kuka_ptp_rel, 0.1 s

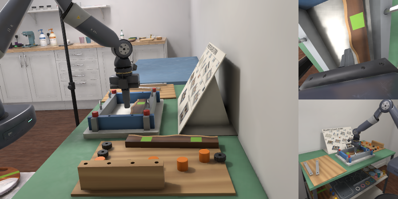R joints -26 51 78 0 51 -65, 515 223 58, 0 0 -100, 100 1 0, 0. Torso joints 509. Base. Camera 736 -790 379, -12 95 -28, 99 11 -7

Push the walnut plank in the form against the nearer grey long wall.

PTP_REL {A1 -0.23, A2 -0.04, A3 0.19, A4 0.00, A5 -0.15, A6 0.23}
GRIP(0.1)
